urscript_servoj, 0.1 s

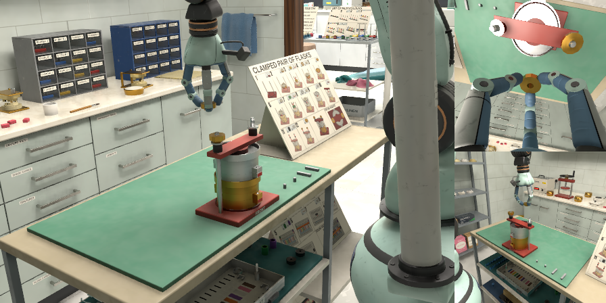R joints -7 5 106 -9 58 -58, 432 23 254, 7 -11 -99, 35 93 -8, 28, tips 0 -22 146, 19 11 146, -19 11 146. Torso joints 290. Base. Camera -246 839 499, 58 -75 -32, -80 -60 -4
servoj([-0.1233, 0.0920, 1.8557, -0.1537, 1.0201, -1.0183])
rq_move(205)
set_thumb([0.000, -0.022, 0.146])
set_index([0.019, 0.011, 0.146])
set_middle([-0.019, 0.011, 0.146])
set_torso([0.290])
set_base([0.000, 0.000, 0.0000])

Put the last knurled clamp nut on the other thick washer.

servoj([-0.0482, 0.0193, 1.9486, -0.1057, 0.9518, -1.4772])
rq_move(231)
set_thumb([0.000, -0.013, 0.142])
set_index([0.008, 0.005, 0.140])
set_middle([-0.008, 0.005, 0.141])
